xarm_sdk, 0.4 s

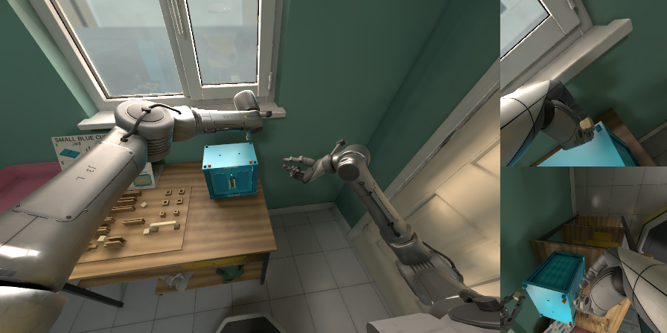R 614 -216 255, 56 83 -3, -2 -3 -100, 7, tips 16 33 134, 17 68 136, 7 47 80, -11 43 71. L 831 -87 257, 2 0 -100, -100 2 -2, 7, tips 16 -35 134, 16 -67 135, 7 -48 68, -11 -47 60. Base. Head -7 42. Camera 140 -14 696, 73 -9 -68, -12 -99 0
right.set_servo_cartesian([614.1, -215.8, 254.9, -92.0, 0.0, -34.1])
right.set_gripper_position(61)
right.move_thumb(15.7, 33.5, 134.2)
right.move_index(16.9, 67.5, 135.7)
right.move_middle(6.9, 46.7, 79.7)
right.move_ring(-10.7, 43.4, 71.3)
left.set_servo_cartesian([830.7, -87.0, 257.0, -179.1, -0.1, -91.0])
left.set_gripper_position(55)
left.move_thumb(15.9, -34.8, 134.3)
left.move_index(16.5, -67.1, 135.4)
left.move_middle(7.4, -48.3, 67.7)
left.move_ring(-11.2, -47.0, 60.1)
base.move(0.0, 0.0, 0.0)
head.move(-6.8, 42.3)

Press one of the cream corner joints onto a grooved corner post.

right.set_servo_cartesian([613.9, -214.5, 255.4, -92.0, 0.0, -34.1])
right.set_gripper_position(63)
right.move_thumb(15.6, 33.5, 134.2)
right.move_index(16.7, 68.2, 135.6)
right.move_middle(6.9, 46.8, 79.8)
right.move_ring(-10.7, 43.3, 71.4)
left.set_servo_cartesian([834.5, -96.9, 248.2, -178.5, -0.1, -89.0])
left.set_gripper_position(0)
left.move_thumb(17.7, -55.1, 127.3)
left.move_index(19.5, -47.9, 128.5)
left.move_middle(7.4, -47.8, 68.1)
left.move_ring(-11.2, -46.4, 60.5)
